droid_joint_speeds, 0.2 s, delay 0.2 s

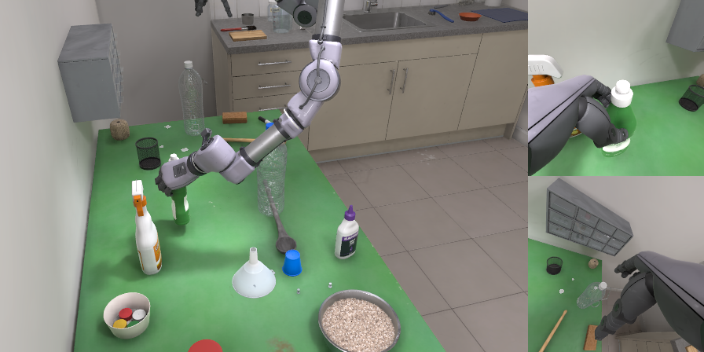R joints 15 17 124 -164 100 -171, 480 -203 510, 0 0 -100, 100 0 0, 96, tips 15 -12 123, 26 105 124, 5 106 125, -16 106 122, -40 102 103. L joints -5 25 51 -66 26 130, 435 392 185, 27 -55 -79, -90 -44 0, 39, tips 14 -20 124, 23 -72 126, 5 -75 126, -13 -73 122, -33 -69 109. Torso joints 752. Base. Camera -27 1379 891, 17 -82 -55, -98 -20 0

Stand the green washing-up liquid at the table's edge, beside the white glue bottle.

[-0.01, 0.00, 0.01, 0.00, 0.00, 0.00, 0.00, 0.000, 0.000, 0.000, 0.000, 0.000, 0.000, 0.000, 0.000, 0.000, 0.000, 0.000, 0.000, 0.000, 0.000, 0.000, -0.10, 0.05, 0.10, 0.10, 0.06, -0.10, 0.75, 0.000, 0.000, 0.000, 0.000, 0.000, 0.000, 0.000, 0.000, 0.000, 0.000, 0.000, 0.000, 0.000, 0.000, 0.000, 0.000, 0.000, 0.000, 0.00]
